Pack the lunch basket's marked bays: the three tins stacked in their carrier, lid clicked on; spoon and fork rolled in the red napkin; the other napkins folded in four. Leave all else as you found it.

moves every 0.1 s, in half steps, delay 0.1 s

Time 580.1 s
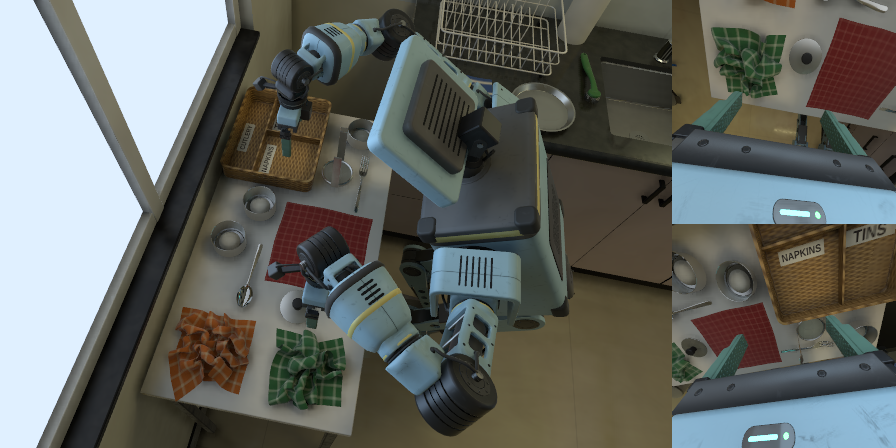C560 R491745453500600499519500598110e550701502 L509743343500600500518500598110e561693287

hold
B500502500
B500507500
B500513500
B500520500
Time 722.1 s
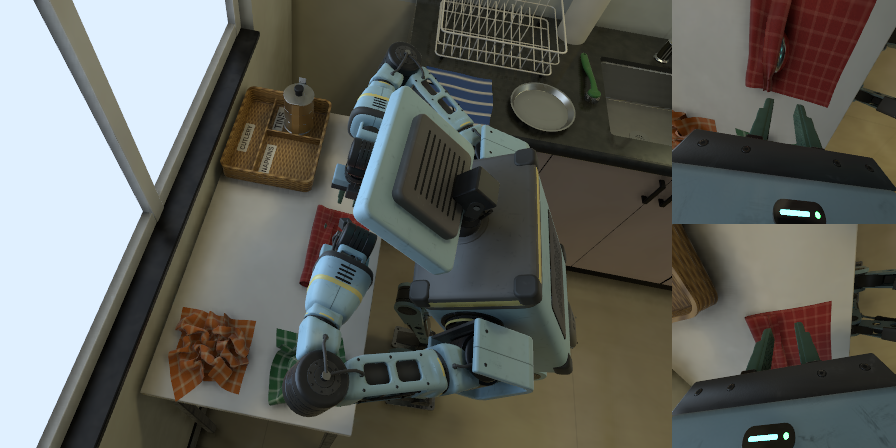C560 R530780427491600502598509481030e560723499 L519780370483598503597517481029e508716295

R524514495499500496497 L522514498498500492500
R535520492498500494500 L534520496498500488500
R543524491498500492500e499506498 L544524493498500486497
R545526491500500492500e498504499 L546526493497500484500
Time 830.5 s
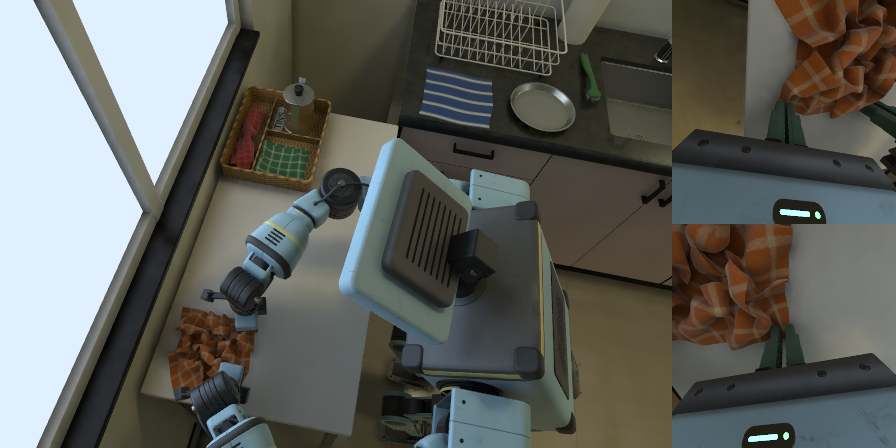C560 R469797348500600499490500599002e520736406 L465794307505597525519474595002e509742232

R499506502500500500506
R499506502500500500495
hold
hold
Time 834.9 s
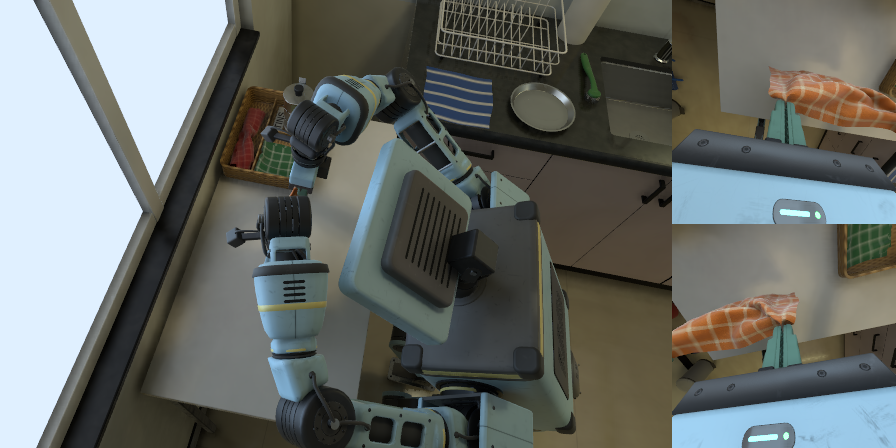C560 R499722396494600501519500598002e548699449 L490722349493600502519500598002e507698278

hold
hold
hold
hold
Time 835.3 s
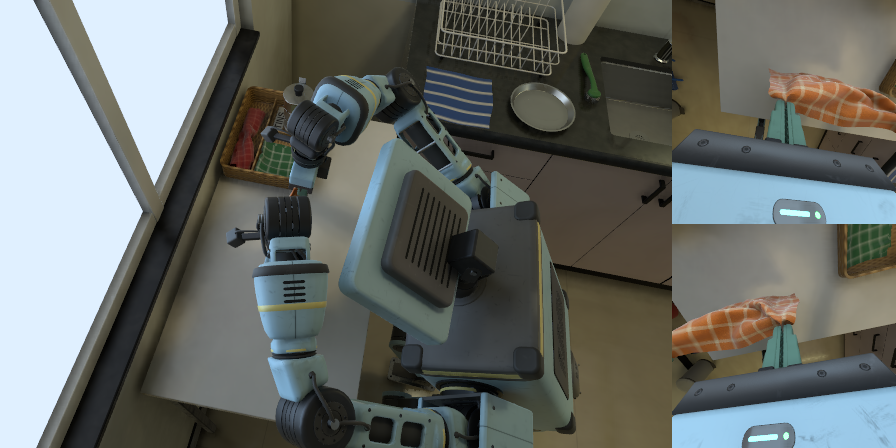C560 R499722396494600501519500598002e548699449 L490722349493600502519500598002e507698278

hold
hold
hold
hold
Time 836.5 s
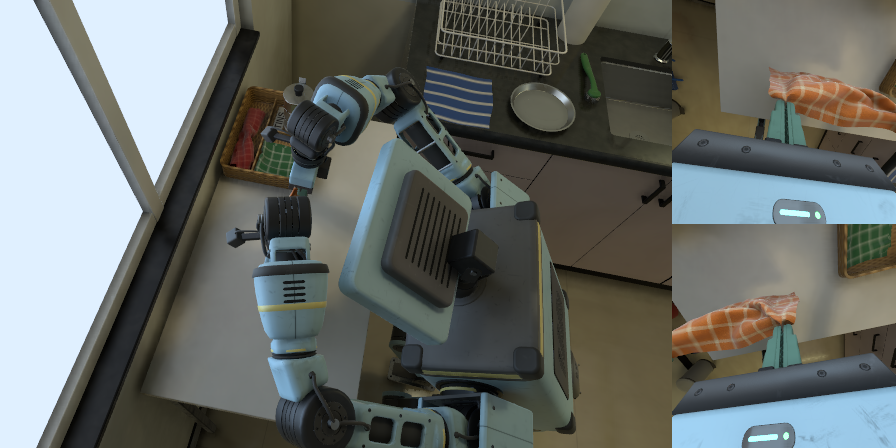C560 R499722396494600501519500598002e548699449 L490722349493600502519500598002e507698278

R500502500 L498502501
R498516501 L498514499
R495530504501502502500 L493530498
R489546505 L487546500501500502500
R483556507501500504500 L483556499501500504500
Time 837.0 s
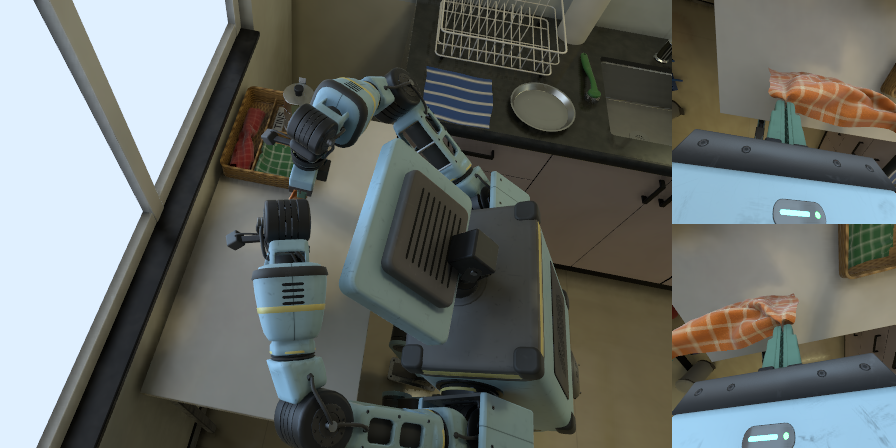C560 R499726397493600502520500598002e548702450 L489726348493600502519500598002e506701277

R474558510 L473558502501500504500
R466554510499500504500 L466554504501500504500
R457550509500500506500 L459550508499500504500
R455546509502500506500e489518499 L455546509500500506500e493518504
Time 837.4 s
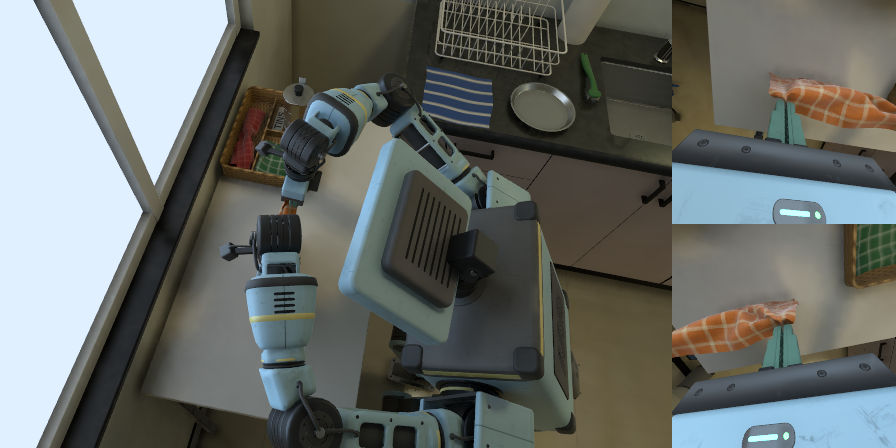C560 R492738399490599502519500598002e546708452 L483738349490599502519500598002e503708276

R453544510501500504500e488516495 L453544510
R452542508501500504500 L450542509501500504500
R450542509501500504500 L451542511501500504500
R448540509501500504500 L449542511501500504500
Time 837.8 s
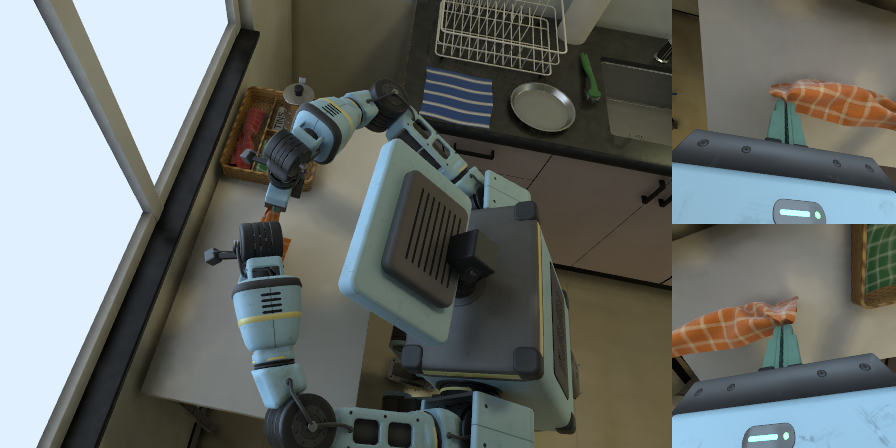C560 R482748401487599503519500598002e542712451 L472748351487599502519500598002e501712278

R449540511499500504500 L449540511501500504500
R448540509499500504500 L448540509501500504500
R449538511501500504500 L449538511501500504500
R451538511501500504500 L450536509501500504500
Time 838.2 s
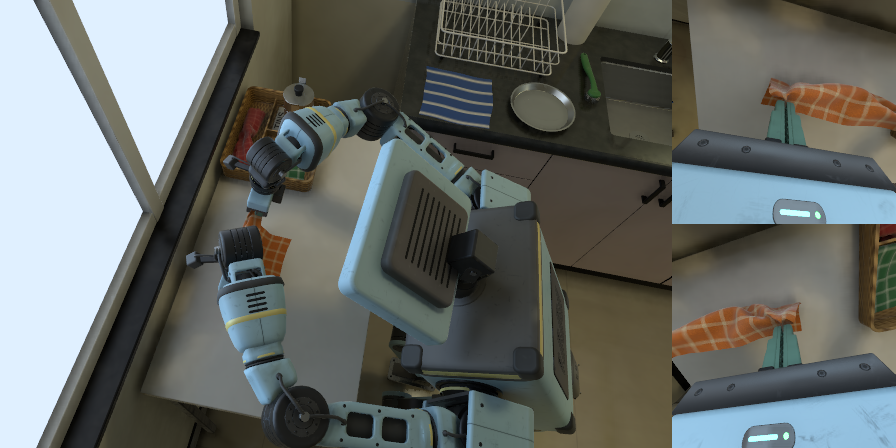C560 R471757403485599503519500598002e538717448 L461757353485599503519500598002e499718282

R461530508 L461530508e499510517
R472520504 L473522506
R486508502501500502500 L489508503
R496504501
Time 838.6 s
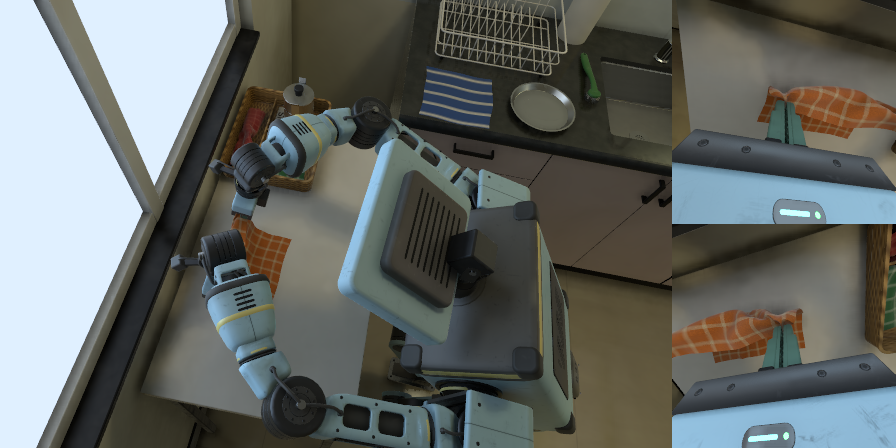C560 R463762404484599503519500598002e535720445 L454762355484599503519500598002e499720286

hold
L500500500
hold
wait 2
R510506497499500498500 L510506497499500498500
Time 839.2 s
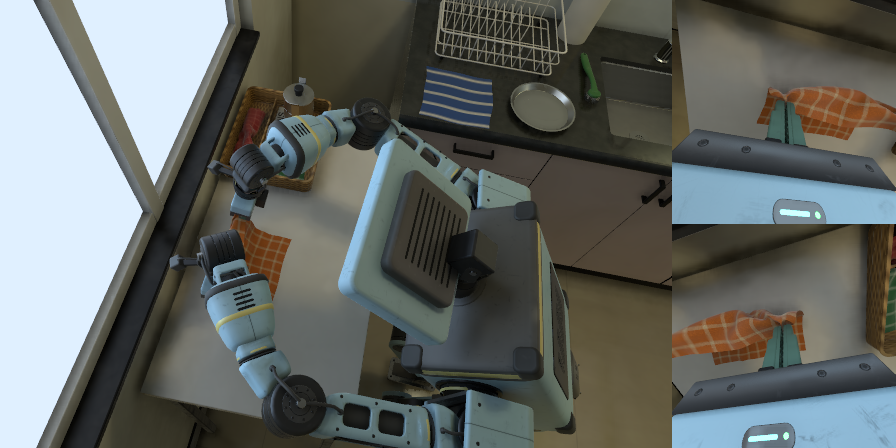C560 R463763404483599503519500598002e535720445 L454762355483599504519500598002e499720286

R522512496498500494500 L521514494498500494500
R534522494499502490500 L533522490497500490500
R541526492498502488500 L540526488497500489500
R543530491497500489500 L542530485498500488500
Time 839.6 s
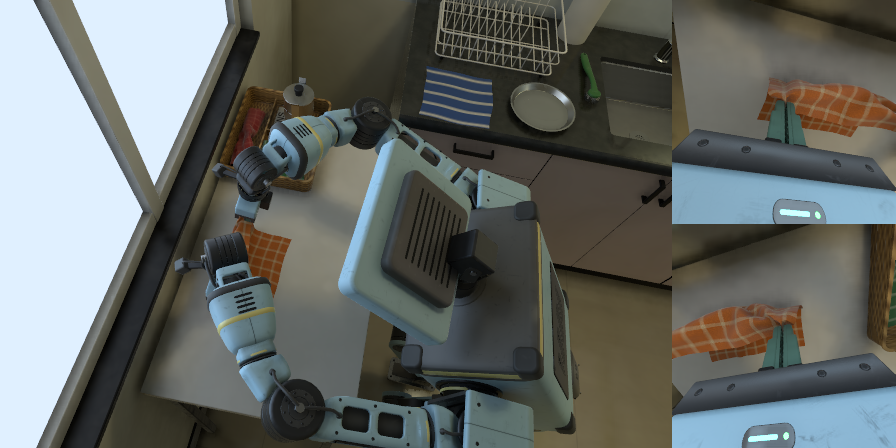C560 R469766403488599503520500598002e537722448 L459766353488599502519500598002e498722282

R541532492497500489500e509510516 L540530488499500490500
R539534490499500490500e508510514 L538534489497500490500
R537536491499500490500e508512514 L536536489497500490500
R533538492498500492500 L534538490498500492500
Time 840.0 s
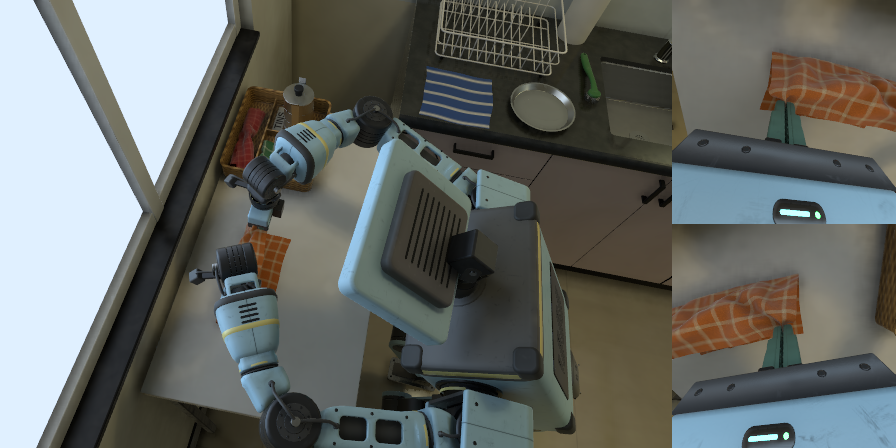C560 R478773401495600501520500598002e538724451 L467773351495600501519500598002e497726278

R531540491498500494500 L533540490498500492500
R529540491499500496500 L529540493
R527540492499500496500 L527540492
R519534494 L519532494
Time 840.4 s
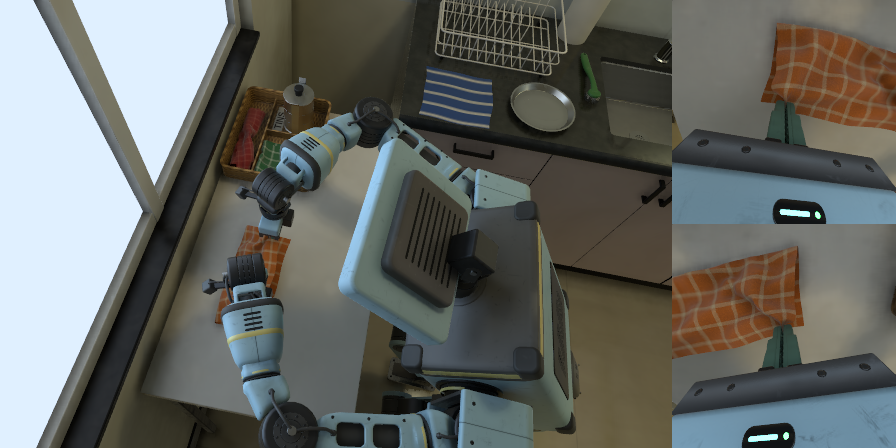C560 R484781400500600500519500598002e539728454 L474782349500600500519500598002e497730275

R511524497 L511522497501500498500
R506510500 L506512498
L502504499500500500500
R500500500
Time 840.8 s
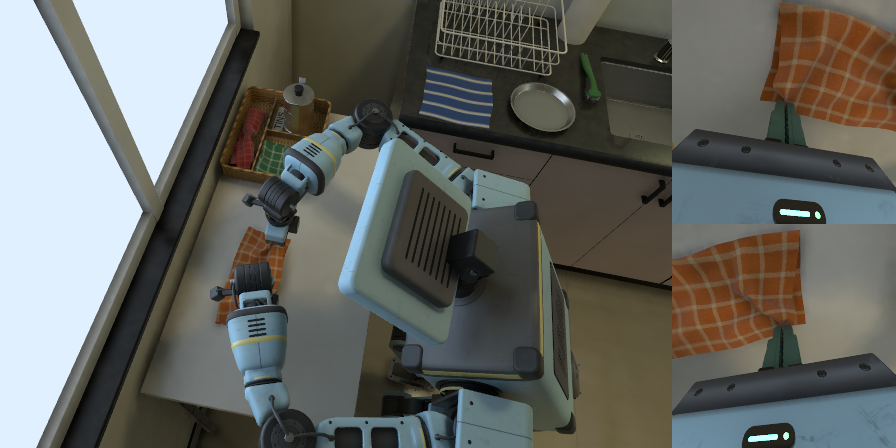C560 R487786399500600500519500598002e540730454 L476786348501600500519500598002e496732273

hold
hold
hold
R500508500 L500508500e500498500
R502518499 L502518499e501500496
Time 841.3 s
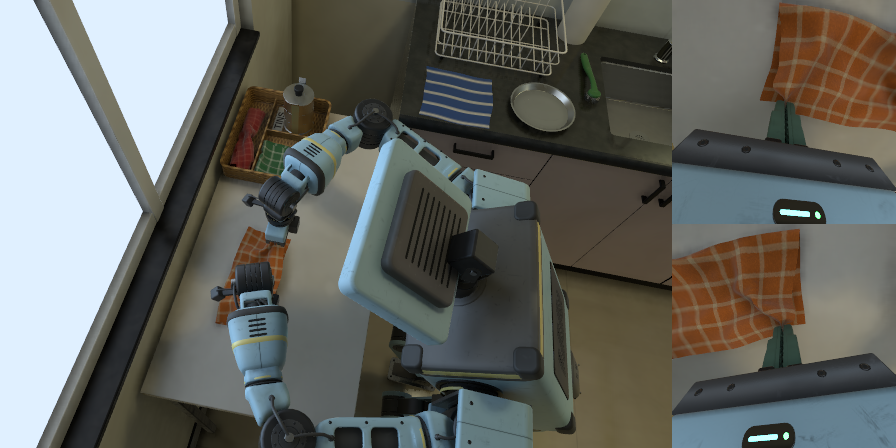C560 R487786399500600500519500598002e540730454 L476786348500600500519500598002e496732273

R502528499 L502526499
R501530498 L501530498
R501526498 L502528499
R502520499 L502520499
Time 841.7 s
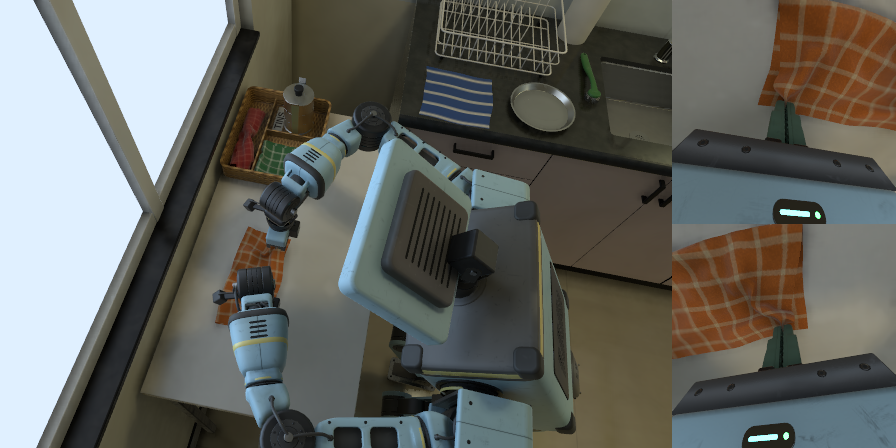C560 R487792399500600500519500598002e539733455 L477792348500600500519500598002e496735273

R502510499 L502510499
hold
hold
hold
